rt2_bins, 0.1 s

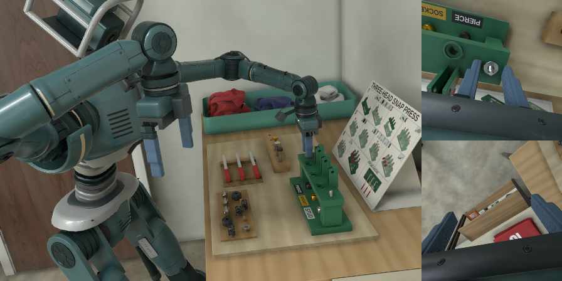R 384 -260 410, 0 0 -100, 0 100 0, 110. L 496 365 133, 0 0 -100, -41 91 0, 32. Base. Camera 763 -889 735, -40 83 -39, 92 38 -12

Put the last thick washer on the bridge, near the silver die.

0 128 128 128 128 128 128 0 125 119 137 128 128 122 181 128 128 128
